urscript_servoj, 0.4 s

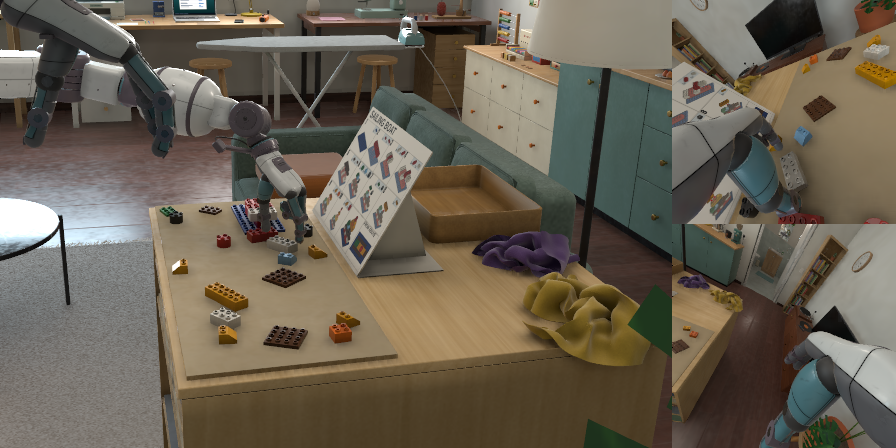R joints 108 66 -47 113 -102 101 -141, 631 -366 486, -1 0 -100, 100 0 -1, 119, tips 21 -14 152, 30 130 154, 6 130 155. L joints 93 67 -82 80 104 -47 -34, 772 495 54, -1 1 -100, -79 61 1, 51, tips 21 -9 153, 21 -107 155, 9 -55 93. Torso joints 490. Base. Camera 909 -1314 736, -1 94 -35, 100 2 2
servoj([1.8817, 1.1526, -0.8163, 1.9703, -1.7836, 1.7585, -2.4548]) # right
rq_move(0) # right
set_thumb([0.021, -0.014, 0.152]) # right
set_index([0.030, 0.130, 0.154]) # right
set_middle([0.006, 0.130, 0.155]) # right
servoj([1.6166, 1.1748, -1.4254, 1.3948, 1.8148, -0.8278, -0.5943]) # left
rq_move(145) # left
set_thumb([0.021, -0.009, 0.153]) # left
set_index([0.021, -0.107, 0.155]) # left
set_middle([0.009, -0.055, 0.093]) # left
set_torso([0.490])
set_base([0.000, 0.000, 0.0000])

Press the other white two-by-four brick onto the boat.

servoj([1.6090, 1.1610, -1.4573, 1.3803, 1.8258, -0.7945, -0.6130]) # left
set_middle([0.009, -0.054, 0.093]) # left
set_base([0.000, 0.000, -0.0002])
